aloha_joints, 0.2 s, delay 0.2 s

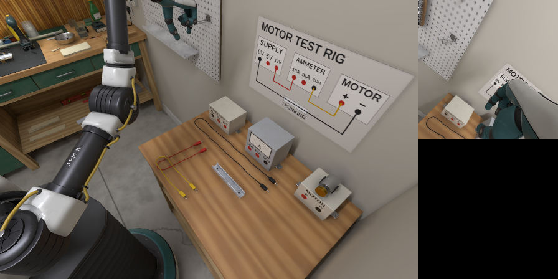R joints 98 -11 59 -21 -112 19, 632 -171 506, 11 0 -99, 92 -37 11, 16, tips 15 25 124, 15 68 125, 6 43 75, -10 40 66, -21 39 59. Torso joints 305. Base. Camera 88 -530 767, 57 30 -76, 43 -90 -3
[1.703, -0.191, 1.022, -0.371, -1.953, 0.323, 0.16, 0.015, 0.025, 0.124, 0.015, 0.068, 0.125, 0.006, 0.043, 0.075, -0.010, 0.040, 0.066, -0.021, 0.039, 0.059, 0.305, 0.000, 0.000, 0.000]

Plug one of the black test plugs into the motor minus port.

[1.468, -0.045, 1.329, -0.599, -1.966, 0.336, 0.16, 0.015, 0.025, 0.124, 0.015, 0.068, 0.125, 0.006, 0.043, 0.074, -0.010, 0.040, 0.066, -0.022, 0.038, 0.060, 0.305, 0.000, 0.000, 0.000]
